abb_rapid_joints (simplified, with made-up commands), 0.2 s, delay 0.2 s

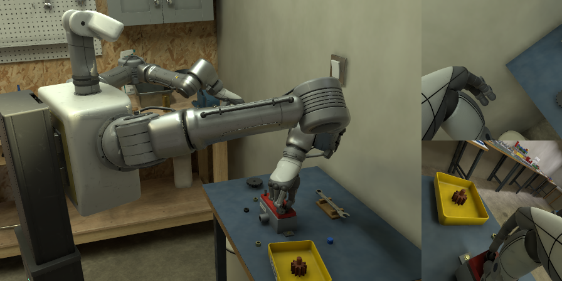R joints 92 57 -114 91 -58 93 22, 481 -277 66, -6 -2 -100, -95 -29 7, 8, tips 17 34 122, 19 66 124, 7 48 68, -11 46 60. L joints 73 62 -68 130 55 -74 71, 603 128 182, 0 0 -100, -95 31 0, 69, tips 12 -8 134, 25 -93 136, 7 -93 135, -11 -43 71. Torso joints 705. Base. Camera -232 -1016 692, 50 78 -37, 83 -55 -4
T_ROB_R: MoveAbsJ [92.5,57.2,-113.8,91.1,-58.2,92.5,21.8], v10, fine, tool0;
T_ROB_R: g_MoveTo 7.6;
T_ROB_R: Set_thumb [16.9,33.6,122.0];
T_ROB_R: Set_index [18.5,66.4,123.6];
T_ROB_R: Set_middle [7.2,48.4,67.7];
T_ROB_R: Set_ring [-10.8,46.3,60.3];
T_ROB_L: MoveAbsJ [73.2,62.1,-67.8,130.1,54.8,-73.7,70.6], v10, fine, tool0;
T_ROB_L: g_MoveTo 68.6;
T_ROB_L: Set_thumb [11.6,-8.3,134.2];
T_ROB_L: Set_index [25.4,-93.2,135.6];
T_ROB_L: Set_middle [6.9,-93.0,135.5];
T_ROB_L: Set_ring [-10.9,-43.5,71.0];
Set_torso [704.8];
Set_base [0.0,0.0,0.0];

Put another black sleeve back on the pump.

T_ROB_R: MoveAbsJ [96.7,58.9,-113.5,92.9,-55.8,95.6,22.6], v200, fine, tool0;
T_ROB_R: g_MoveTo 10.8;
T_ROB_R: Set_thumb [15.9,31.6,122.0];
T_ROB_R: Set_index [18.3,69.7,123.6];
T_ROB_R: Set_middle [7.2,46.0,76.1];
T_ROB_R: Set_ring [-10.8,45.0,66.8];
T_ROB_L: g_MoveTo 68.9;
T_ROB_L: Set_thumb [11.3,-8.5,134.2];
T_ROB_L: Set_index [25.4,-93.4,135.6];
T_ROB_L: Set_middle [6.8,-93.2,135.5];
T_ROB_L: Set_ring [-10.9,-43.3,70.6];
